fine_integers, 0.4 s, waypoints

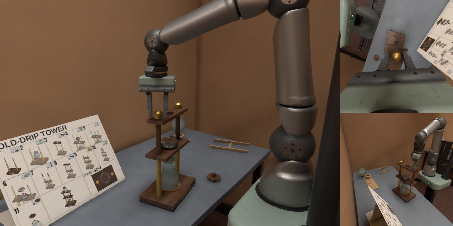R 416 140 338, 0 0 -100, 84 55 0, 38. Base. Camera -99 708 550, 61 -75 -27, -77 -63 0
41625,13952,33770,14907,27650,-2,3805,0,0,0

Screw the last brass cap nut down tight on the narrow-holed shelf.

41651,13872,33783,2509,31308,13,3805,2,12,0
